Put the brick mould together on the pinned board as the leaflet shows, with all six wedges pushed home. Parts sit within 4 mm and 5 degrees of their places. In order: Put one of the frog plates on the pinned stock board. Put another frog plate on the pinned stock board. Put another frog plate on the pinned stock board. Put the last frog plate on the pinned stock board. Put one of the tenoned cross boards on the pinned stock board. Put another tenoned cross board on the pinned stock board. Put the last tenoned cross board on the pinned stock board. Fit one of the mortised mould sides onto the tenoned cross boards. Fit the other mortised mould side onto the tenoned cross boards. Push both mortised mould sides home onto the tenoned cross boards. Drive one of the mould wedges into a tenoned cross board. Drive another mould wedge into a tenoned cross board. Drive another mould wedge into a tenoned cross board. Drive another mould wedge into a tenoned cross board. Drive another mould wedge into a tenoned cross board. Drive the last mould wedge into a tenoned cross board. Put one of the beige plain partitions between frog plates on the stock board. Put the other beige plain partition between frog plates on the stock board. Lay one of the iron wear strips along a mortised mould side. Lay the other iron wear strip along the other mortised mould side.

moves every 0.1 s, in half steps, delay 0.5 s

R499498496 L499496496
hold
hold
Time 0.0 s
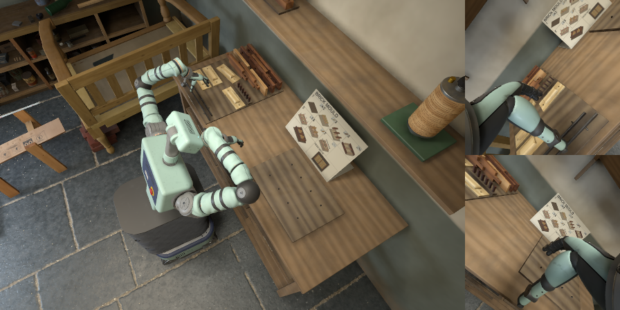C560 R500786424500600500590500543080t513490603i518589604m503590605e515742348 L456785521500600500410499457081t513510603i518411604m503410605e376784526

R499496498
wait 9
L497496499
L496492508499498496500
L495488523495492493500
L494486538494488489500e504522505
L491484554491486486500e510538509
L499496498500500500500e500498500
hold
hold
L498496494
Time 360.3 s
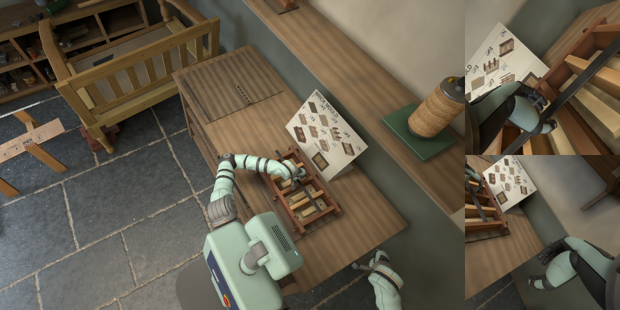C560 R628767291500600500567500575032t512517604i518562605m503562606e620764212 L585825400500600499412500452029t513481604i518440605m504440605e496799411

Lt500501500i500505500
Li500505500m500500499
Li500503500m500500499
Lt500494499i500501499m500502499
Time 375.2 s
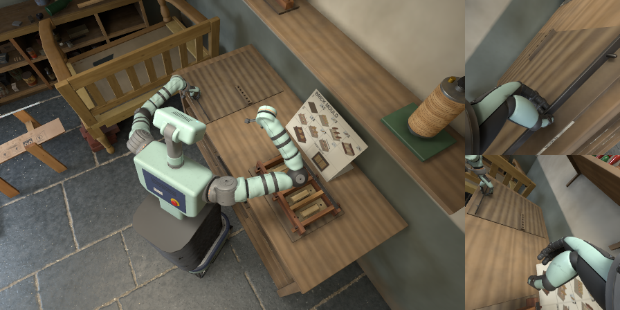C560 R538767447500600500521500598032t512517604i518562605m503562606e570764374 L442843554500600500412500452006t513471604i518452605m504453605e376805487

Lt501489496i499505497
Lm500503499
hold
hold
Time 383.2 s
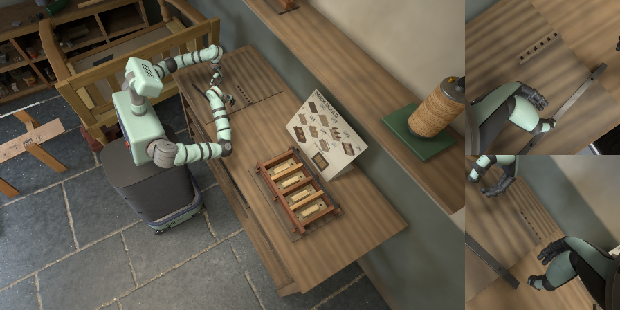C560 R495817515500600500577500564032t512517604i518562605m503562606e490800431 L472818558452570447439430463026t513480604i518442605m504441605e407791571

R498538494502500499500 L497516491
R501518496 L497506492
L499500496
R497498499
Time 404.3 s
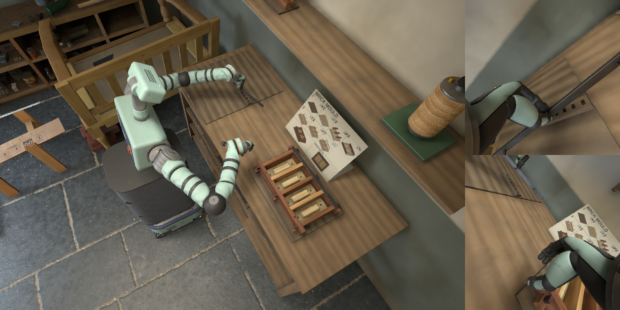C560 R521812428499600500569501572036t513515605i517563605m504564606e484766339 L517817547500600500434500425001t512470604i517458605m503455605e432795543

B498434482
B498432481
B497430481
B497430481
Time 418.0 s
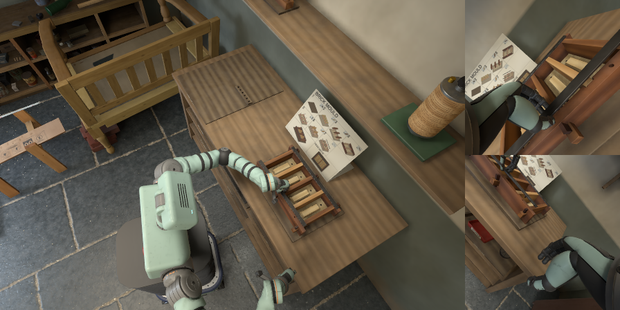C560 R555812282499600501584500555036t513515605i517563605m504564606e499766205 L562820381500600501411500454014t513476604i518449605m503449606e490800420

L499504498502504499500
L499506498502504499500
L498506501502504499500
L496502499
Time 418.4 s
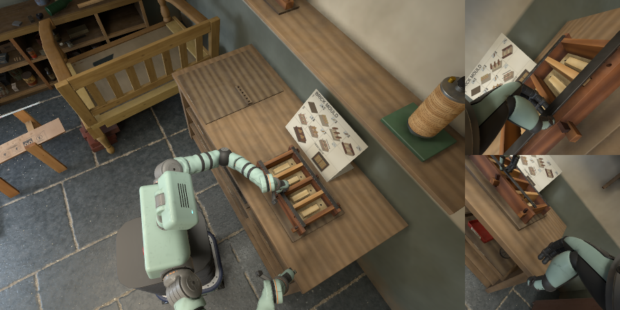C560 R555812282499600501584500555036t513515605i517563605m504564606e499766205 L562820381500600500411500454014t513476604i518449605m503449606e490800420

L493498498
L491498499
L491498499t499490497
hold
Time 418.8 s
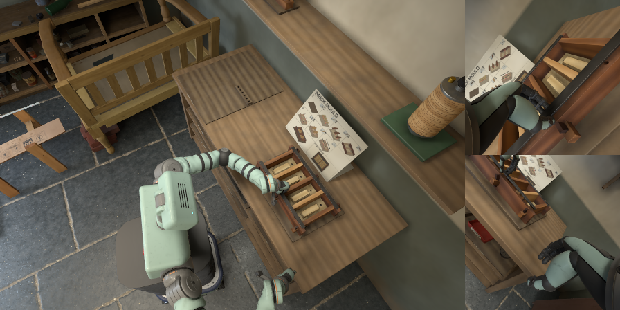C560 R555812282499600501584500555036t513515605i517563605m504564606e499766205 L562822381500600502410501456014t513476604i518449605m503449606e490801420

hold
hold
hold
hold
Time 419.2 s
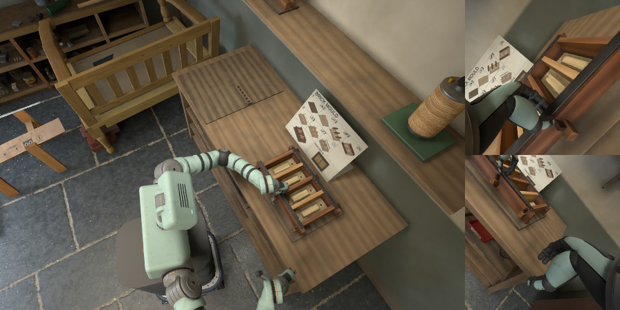C560 R555812282499600501584500555036t513515605i517563605m504564606e499766205 L561822380500600502410501457014t513475604i518449605m503449606e489802420

L498498501
L498500501
L499498503
hold
L499496503
hold
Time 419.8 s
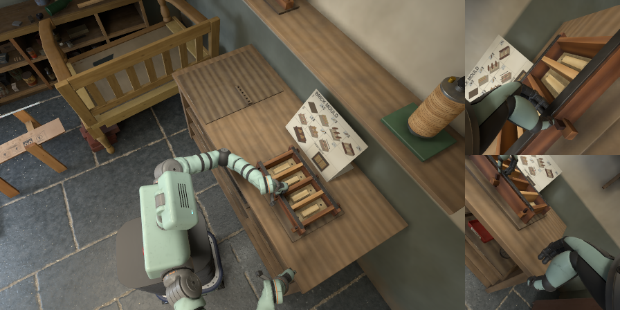C560 R555812282499600501584500555036t513515605i517563605m504564606e499766205 L561823380500600502410501457014t513475604i518449605m503449606e489802420

L498494501
hold
L496496501t500492498i499504499
Lt500497499i500501499m500501499
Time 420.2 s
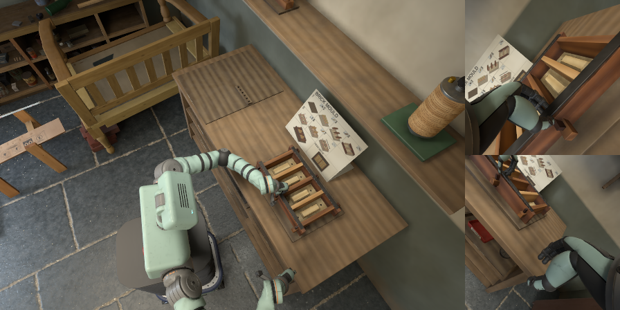C560 R555812282499600501584500555036t513515605i517563605m504564606e499766205 L562823381500600502410501457014t513475604i518449605m503449606e489802420

Lt500501500i500499500m500499500
Lt500501500m500499500
Lt500502500i500498500m500498500
Lt500504500i500495500m500494500
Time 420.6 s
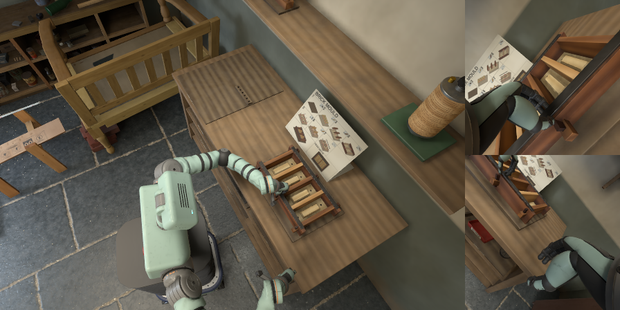C560 R555812282499600501584500555036t513515605i517563605m504564606e499766205 L562823381500600502410501457014t513476604i518449605m503449606e489802420

Li500494500m500493500
hold
hold
hold
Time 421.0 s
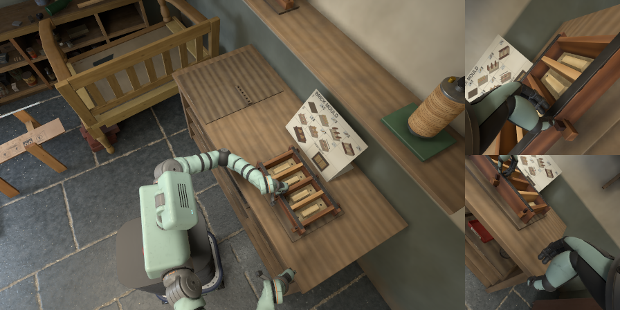C560 R555812282499600501584500555036t513515605i517563605m504564606e499766205 L562823381500600502410501457016t513477604i518448605m503448606e489802420

Li500499500
hold
hold
L491474512t500504500i500496500m500496499
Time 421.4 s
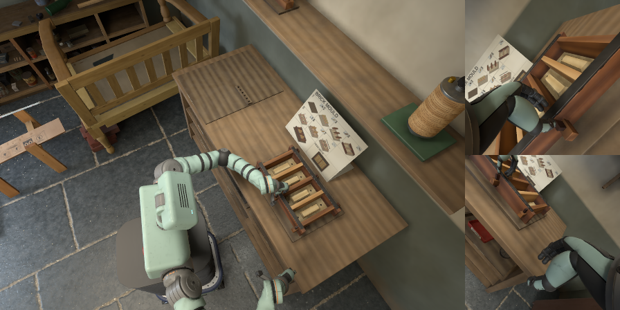C560 R555812282499600501584500555036t513515605i517563605m504564606e499766205 L562823381500600502410501457026t512480604i518442605m503441606e489802420

L482454528
L467464558498498501500m500497500
L453486584
L447498597498498501500
L447500595498498501500
L457510577498498501500
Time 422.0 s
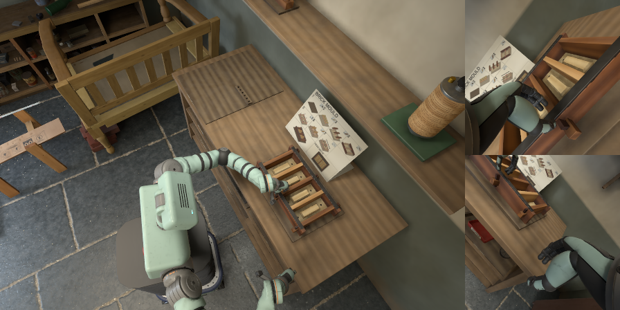C560 R555812282499600501584500555036t513515605i517563605m504564606e499766205 L560818383500600502410501457031t512482604i518439605m503439605e489800422

L469522556
L483534529501498502500
L494542508
L498544501
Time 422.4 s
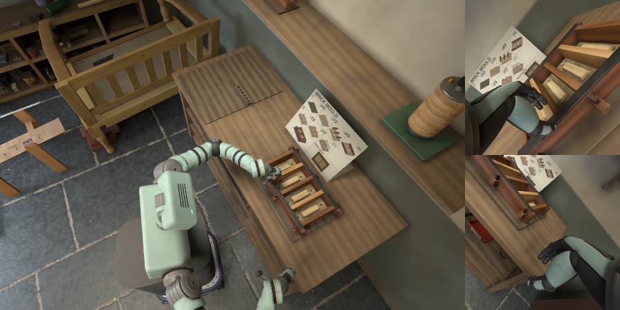C560 R555812283499600501584500555036t513515605i517563605m504564606e499766205 L550817403500600500411500455034t512484604i518438605m503438605e475800437

L497542499
L498540501
L498536501
L497520499
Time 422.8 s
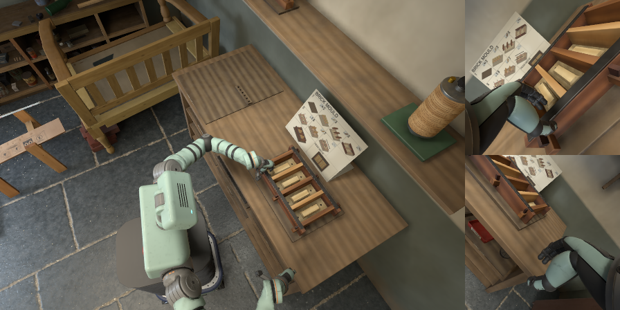C560 R555812282499600501584500555036t513515605i517563605m504564606e499766205 L546825410500600500411499454034t512484604i518438605m503438605e467804441

hold
L498498501
hold
hold
